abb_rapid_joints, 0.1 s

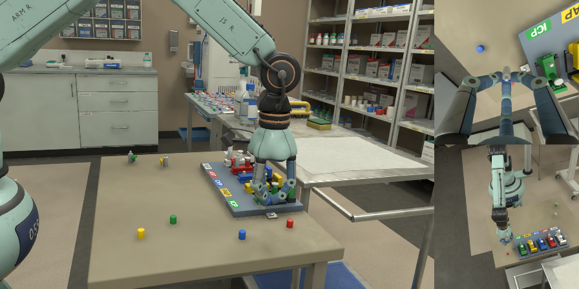R joints 14 39 84 3 50 -49, 551 -138 70, 1 0 -100, 83 55 1, 9, tips 0 -15 146, 12 7 146, -9 5 146. Torso joints 291. Base. Camera 262 -757 374, 26 92 -28, 96 -26 4
MoveAbsJ [13.9,39.2,83.8,2.6,49.7,-49.0], vmax, fine, tool0;
g_MoveTo 9.5;
Set_thumb [0.0,-14.6,146.3];
Set_index [11.5,7.3,146.2];
Set_middle [-8.9,4.6,145.7];
Set_torso [291.5];
Set_base [0.0,0.0,0.0];

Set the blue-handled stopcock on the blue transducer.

MoveAbsJ [11.1,38.0,83.9,2.0,51.4,-24.0], vmax, fine, tool0;
g_MoveTo 0.0;
Set_thumb [0.0,-3.6,140.7];
Set_index [-1.9,-1.3,137.7];
Set_middle [3.6,-2.4,138.2];
Set_base [0.2,0.0,0.0];
